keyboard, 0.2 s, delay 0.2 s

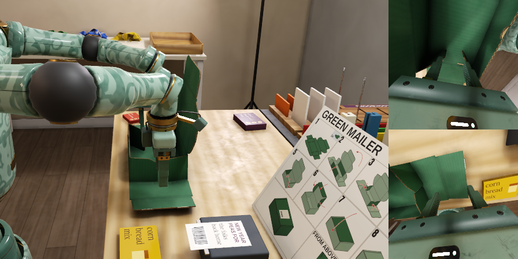R -57 445 788, 0 100 4, 18 4 -98, 65. L -112 463 1107, 1 100 1, -99 1 -16, 50. Base. Camera 542, 2 39 92, 100 -4 0

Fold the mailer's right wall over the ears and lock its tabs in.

R> d4 f13 s23 i1 x42
